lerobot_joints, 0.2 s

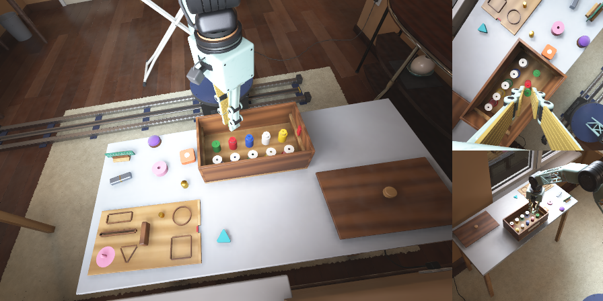R joints 1 55 80 1 46 60, 949 -9 890, -1 1 -100, -88 -48 0, 20. Torso joints 160. Camera 1353 -27 1363, -54 -2 -84, 13 99 -10
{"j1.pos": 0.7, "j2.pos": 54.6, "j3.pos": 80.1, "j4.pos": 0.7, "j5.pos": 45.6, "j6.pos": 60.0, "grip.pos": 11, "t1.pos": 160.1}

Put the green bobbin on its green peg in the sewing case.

{"j1.pos": 3.2, "j2.pos": 56.0, "j3.pos": 80.2, "j4.pos": -0.2, "j5.pos": 44.0, "j6.pos": 58.1, "grip.pos": 7, "t1.pos": 160.1}
